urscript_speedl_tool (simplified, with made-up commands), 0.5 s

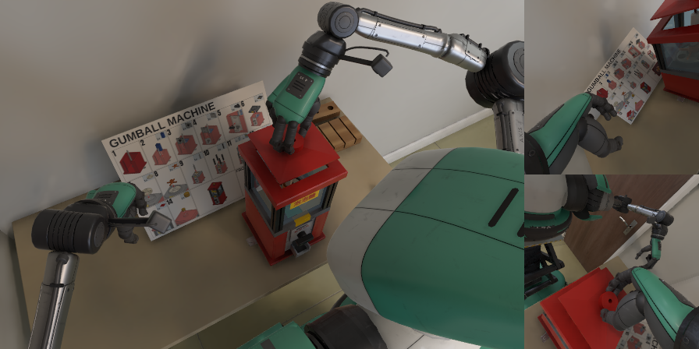R 66 548 447, -1 100 -1, -64 -1 -77, 31, tips 16 24 124, 24 68 125, 6 70 125, -10 42 56, -22 42 51. L -225 610 300, -1 100 1, 8 1 -100, 39, tips 14 -20 124, 24 -74 126, 7 -74 126, -10 -40 66, -21 -39 59. Base. Camera 925, 1 83 56, 100 -1 0

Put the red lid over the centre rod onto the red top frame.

right: speedl(in_tool([0.000, 0.000, 0.018, 0.00, 0.00, -0.01]), a=5)
right: rq_move(213)
right: set_thumb([-0.002, 0.002, -0.001])
right: set_index([0.000, 0.000, 0.000])
right: set_middle([0.000, 0.000, 0.000])
right: set_ring([0.000, 0.000, 0.000])
right: set_little([0.000, 0.000, 0.000])
left: speedl(in_tool([0.000, 0.000, 0.000, 0.00, 0.00, 0.00]), a=5)
left: rq_move(153)
left: set_thumb([0.000, 0.000, 0.000])
left: set_index([0.000, 0.000, 0.000])
left: set_middle([0.000, 0.000, 0.000])
left: set_ring([0.000, 0.000, 0.000])
left: set_little([0.000, 0.000, 0.000])
set_base([0.000, 0.000, 0.000])
